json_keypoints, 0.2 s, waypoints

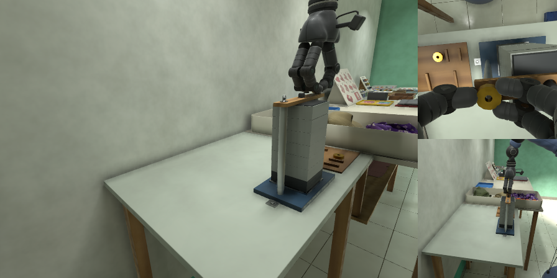R 589 -293 229, 0 0 -100, 60 80 0, 17, tips 0 -22 158, 15 18 160, -15 17 159. Camera 657 305 286, 34 -90 -29, -94 -33 -6
{"arm": {"points": [588.9, -293.4, 349.3, 577.4, -308.1, 229.3, 599.7, -278.0, 229.3], "thumb": [0.0, -22.1, 158.3], "index": [15.2, 18.4, 159.5], "middle": [-15.2, 17.4, 159.4]}}

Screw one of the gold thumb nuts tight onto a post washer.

{"arm": {"points": [588.5, -292.7, 349.1, 578.1, -297.9, 229.1, 598.1, -286.5, 229.1], "thumb": [0.0, -16.7, 155.9], "index": [15.2, 15.4, 158.2], "middle": [-15.2, 14.1, 158.2]}}
